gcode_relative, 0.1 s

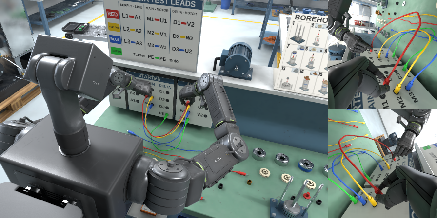R 653 -116 212, 41 1 -91, 0 100 1, 3, tips 11 28 104, 14 48 105, 5 38 53, -9 36 47, -18 35 43. L 649 76 212, 65 2 -76, -2 100 0, 2, tips 12 -28 104, 14 -48 106, 6 -38 53, -8 -36 47, -18 -35 43. Base. Camera -260 -311 889, 75 25 -61, 33 -94 2

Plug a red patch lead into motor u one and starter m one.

T1 G91 G1 X2.9 Y0.0 Z-0.3 A0.0 B0.0 C0.0 S0.0
T2 G91 G1 X3.6 Y0.1 Z-0.1 A0.0 B0.0 C0.0 S0.0
T2 M100 (index) -0.7 -0.9 1.0
